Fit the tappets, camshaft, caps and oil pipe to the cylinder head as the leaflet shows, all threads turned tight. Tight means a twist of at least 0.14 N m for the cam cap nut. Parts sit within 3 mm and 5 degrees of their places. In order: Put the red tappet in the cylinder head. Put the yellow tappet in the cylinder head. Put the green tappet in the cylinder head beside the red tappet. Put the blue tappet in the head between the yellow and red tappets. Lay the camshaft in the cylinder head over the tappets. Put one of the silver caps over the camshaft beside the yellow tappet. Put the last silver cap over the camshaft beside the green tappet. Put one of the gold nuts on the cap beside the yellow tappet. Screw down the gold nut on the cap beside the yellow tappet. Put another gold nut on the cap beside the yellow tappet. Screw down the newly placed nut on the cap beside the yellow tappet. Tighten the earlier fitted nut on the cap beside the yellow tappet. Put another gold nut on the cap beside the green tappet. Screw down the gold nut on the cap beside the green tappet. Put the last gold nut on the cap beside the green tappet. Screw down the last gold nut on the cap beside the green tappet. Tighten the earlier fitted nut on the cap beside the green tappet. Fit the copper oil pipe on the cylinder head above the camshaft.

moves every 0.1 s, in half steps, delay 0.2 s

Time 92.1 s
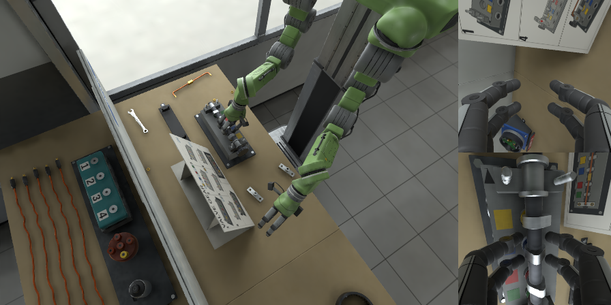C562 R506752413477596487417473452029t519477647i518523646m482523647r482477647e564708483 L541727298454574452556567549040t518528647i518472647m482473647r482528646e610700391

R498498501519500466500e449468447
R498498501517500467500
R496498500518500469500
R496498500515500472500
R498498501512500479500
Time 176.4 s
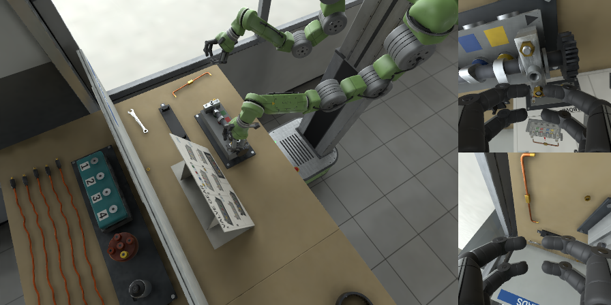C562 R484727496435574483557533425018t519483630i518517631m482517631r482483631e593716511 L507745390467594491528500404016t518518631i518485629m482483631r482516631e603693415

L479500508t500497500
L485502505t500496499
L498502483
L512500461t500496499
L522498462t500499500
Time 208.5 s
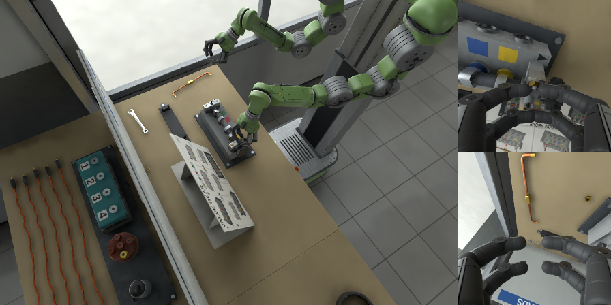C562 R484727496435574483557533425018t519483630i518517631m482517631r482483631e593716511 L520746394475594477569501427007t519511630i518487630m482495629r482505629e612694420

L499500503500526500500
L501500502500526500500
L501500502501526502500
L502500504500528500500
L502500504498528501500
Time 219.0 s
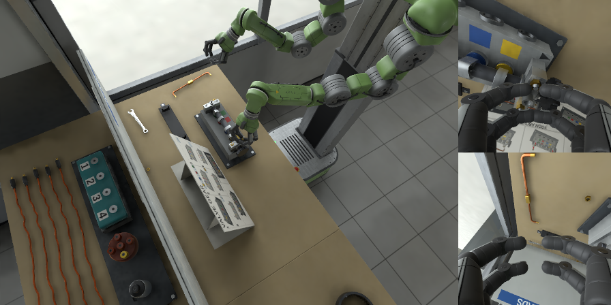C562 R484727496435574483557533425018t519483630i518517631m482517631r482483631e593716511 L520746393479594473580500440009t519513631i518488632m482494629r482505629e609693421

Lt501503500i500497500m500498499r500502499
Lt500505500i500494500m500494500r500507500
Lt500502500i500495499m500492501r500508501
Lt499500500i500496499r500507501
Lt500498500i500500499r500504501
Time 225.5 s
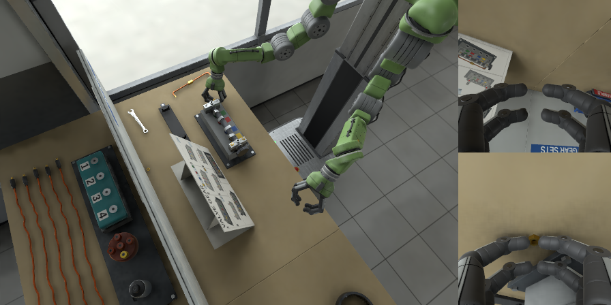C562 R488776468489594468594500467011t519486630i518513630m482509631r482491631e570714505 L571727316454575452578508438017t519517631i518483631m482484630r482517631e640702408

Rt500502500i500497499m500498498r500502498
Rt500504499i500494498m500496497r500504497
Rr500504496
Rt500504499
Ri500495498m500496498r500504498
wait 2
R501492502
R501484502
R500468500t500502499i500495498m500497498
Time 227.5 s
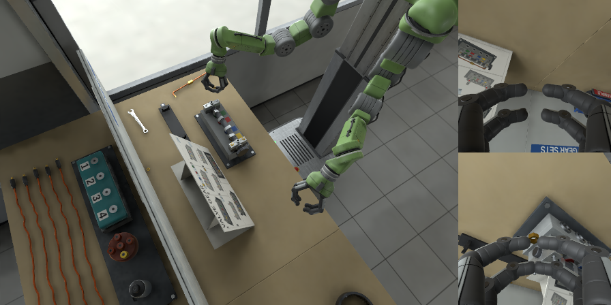C562 R489742460487594468593501463007t519488631i518511631m482506630r482494630e568705502 L571727316454575452578507438017t519517631i518483631m482484630r482517631e640702408

R510518448500506500500m500497499r500503499
R507532474
R503528492
R501514502
hold
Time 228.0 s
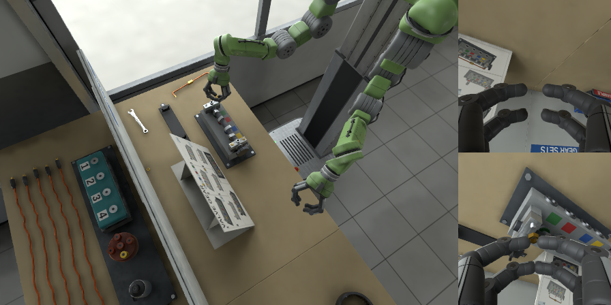C562 R492740444485594470590500457007t519488631i518511631m482506631r482494631e568703495 L571727315454575452578508438017t519517631i518483631m482484630r482517631e640702408

hold
R501500502
hold
R499504503
R497506504
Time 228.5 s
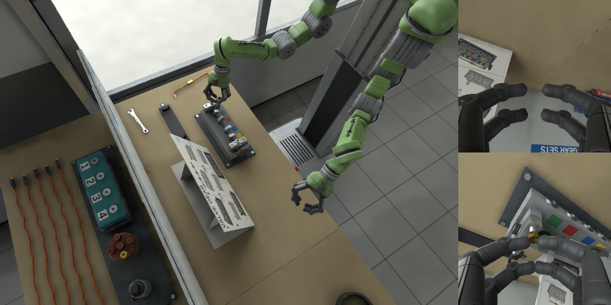C562 R492742444485594469590500457007t519488631i518511631m482506631r482494631e568704496 L571727316454575452578508438017t519517631i518483631m482484630r482517631e640702408

R500508504
R501506502
R503506501
R503506501
R501508502
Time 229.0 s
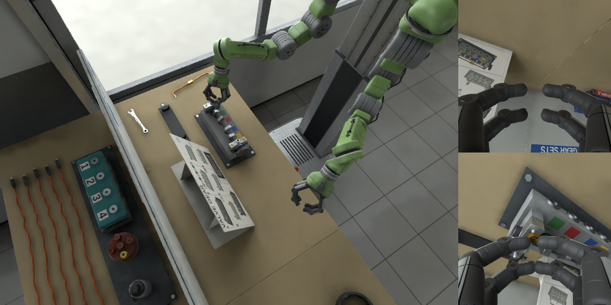C562 R491743445485594469590500457007t519488631i518511631m482506631r482494631e568705496 L571727316454575452578508438017t519517631i518483631m482484630r482517631e640702408

R501506502500504500500
R499502503500514500500
R499502503500526500500
R497502504500532500500t500503499i500495498m500496498r500504498
R497502504500534500500
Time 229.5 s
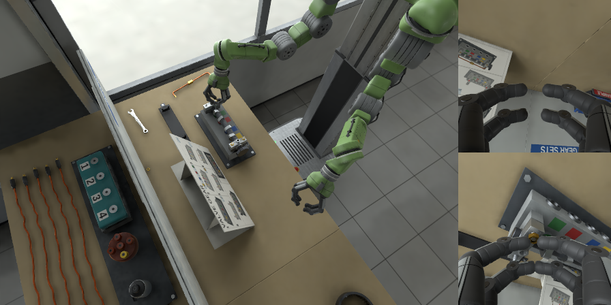C562 R491745445484594470588500453007t519488630i518511631m482506631r482494631e569705496 L571727316454575452578508438017t519517631i518483631m482484630r482517631e640702408

R498502505498534501500i500494497m500495497r500505497
R498502505498534501500t500504498i500493497
R498502505500532500500
R498502505500532500500r500505497
R500502504500534500500
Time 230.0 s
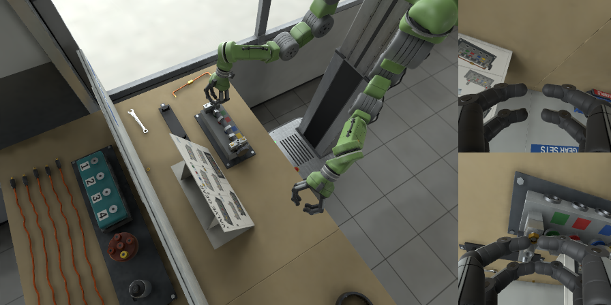C562 R490745446476594475571500430007t519488630i518511631m482506630r482494630e571706496 L571727316454575452578508438017t519517631i518483631m482484630r482517631e640702408

R500502504500532500500
R500502504500520500500
hold
R501502502500502500500
hold
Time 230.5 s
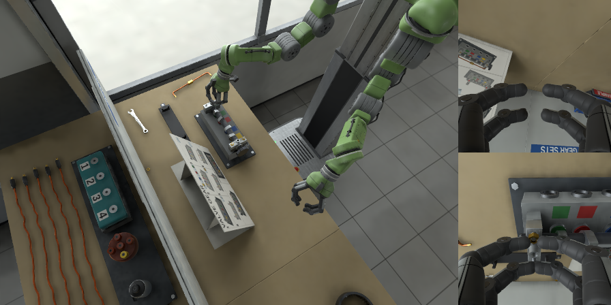C562 R489745446470594483551500414007t519488630i518511631m482506630r482494630e572706495 L571727316454575452578508438017t519517631i518483631m482484630r482517631e640702408

hold
Rt500503499i500495498m500496498r500504498
Rt500501499i500498499m500499499r500501499
Rt500499500i500501500m500501500r500499500
Rt500498500m500501500r500499500
Rt500497500i500503500m500502500r500498500
Rt500497500i500503500m500503500r500498500
Rt500495500i500507500m500507500r500493500
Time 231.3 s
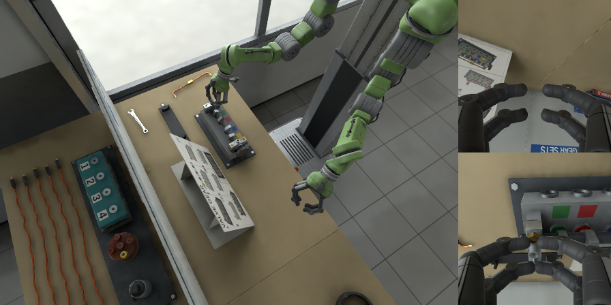C562 R489745447470594483550500413009t519487630i518512630m482507631r482493631e572706495 L571727316454575452578508438017t519517631i518483631m482484630r482517631e640702408

Rt500497500i500504500m500509500r500492500
Rt500499500m500507500r500493500
hold
hold
hold
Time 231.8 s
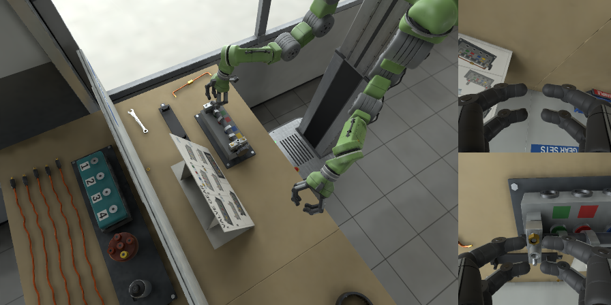C562 R489745447470594483550500413019t519482630i518517631m482516631r482484630e572706495 L571727316454575452578508438017t519517631i518483631m482484630r482517631e640702408

hold
R495500498
R489500492
R493500486
R503500483
R513498489
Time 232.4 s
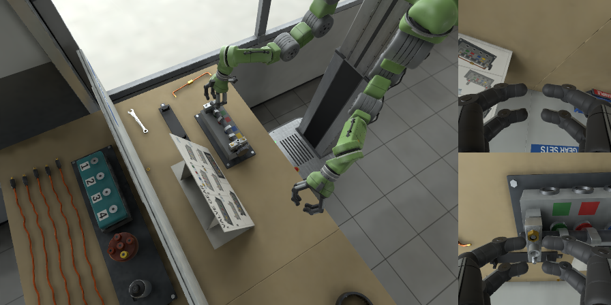C562 R488745445470594483550500413019t519483630i518517631m482517631r482483631e571705494 L571727316454575452578508438017t519517631i518483631m482484630r482517631e640702408

R521498501
R526500507
R529504508t500504499
R529504504t500506498
R522502500t500507498
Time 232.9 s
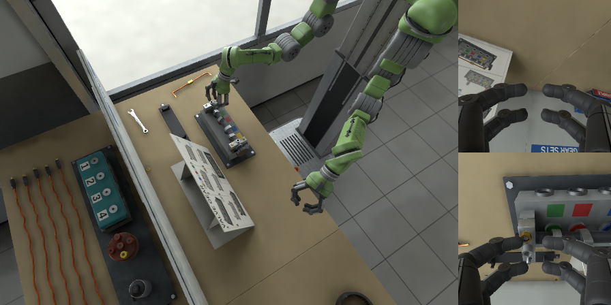C562 R490745444470594483550501414023t519479632i518517631m482517631r482483631e573705494 L570727316454575452578507438017t519517631i518483631m482484630r482517631e640702408

R504500516t500508497
R483500533t500508496
R474500529t500503498
R477500512t500498500
R480500501t500497501
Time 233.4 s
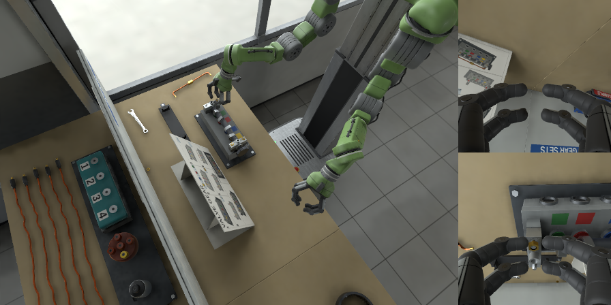C562 R491745449470594483550500413015t519486629i518517631m482517631r482483631e575706496 L571727315454575452578508438017t519517631i518483631m482484630r482517631e640702408

R479498499i500498500
R479500499t500499501i500496500
R482502495
R500504482i500495499
R518500469i500495499
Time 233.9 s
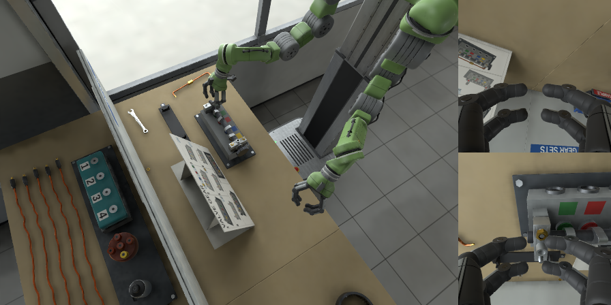C562 R486745448471594483550500413021t519483630i518520631m482517631r482483631e571705495 L571727315454575452578508438017t519517631i518483631m482484630r482517631e640702408

R529498477498500501500i500498499
R528496493i500501500
R527498505
R528502506
R528504502t500505497
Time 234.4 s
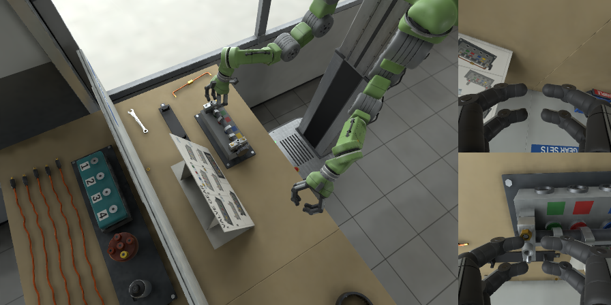C562 R489745444470594483550500413021t518479633i518516630m482517631r482483631e572705494 L571727316454575452578507438017t519517631i518483631m482484630r482517631e640702408

R522504500t500507497
R504502516t500508496
R483500533t500508496
R474500529t500503499
R477500512t500499501
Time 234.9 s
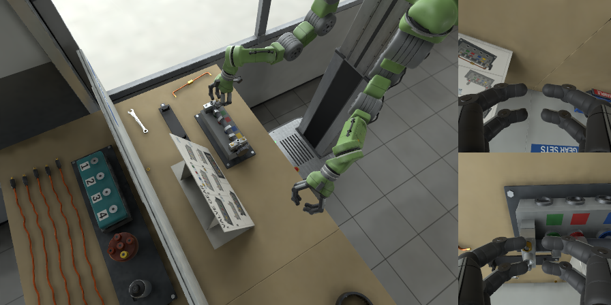C562 R493745447470594483550500414016t518484630i518517630m482517631r482483631e576706496 L571727316454575452578508438017t519517631i518483631m482484630r482517631e640702408

R480498501t500497502
R480498501
R479500499
R482502495i500495499
R499504480
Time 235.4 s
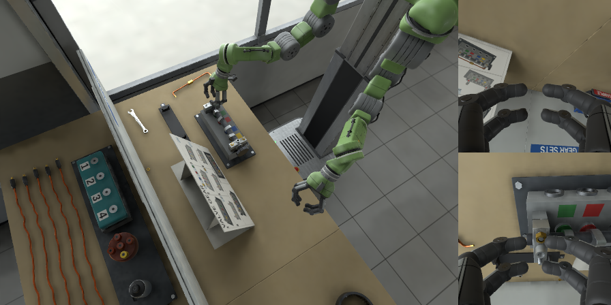C562 R487745448470594482550499413021t518483631i518521631m482517631r482483631e571705495 L571727315454575452578508438017t519517631i518483631m482484630r482517631e640702408

R518502469i500495499
R529498477i500498500
R528496493i500501500
R527498505
R528502506t500503498
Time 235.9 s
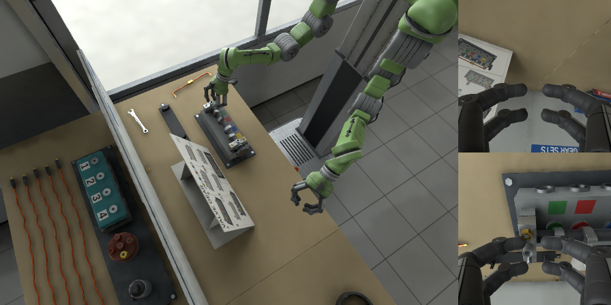C562 R489745444470594483550500413018t518481632i518515630m482517631r482483631e571705493 L570727316454575452578507438017t519517631i518483631m482484630r482517631e640702408

R528502502t500506497
R521504501t500507497
R504502516t500508497
R483500533t500508496
R474498529t500503499
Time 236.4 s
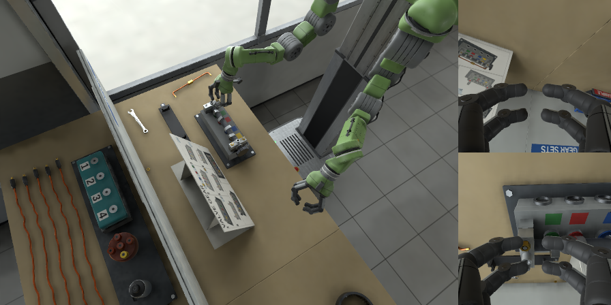C562 R494746446470594483550500413021t518480631i518517630m482517631r482483631e576706495 L571727316454575452578507438017t519517631i518483631m482484630r482517631e640702408

R477498512t500499501
R480498501t500497502
R480500501i500498500
R479502499
R482502495i500495500
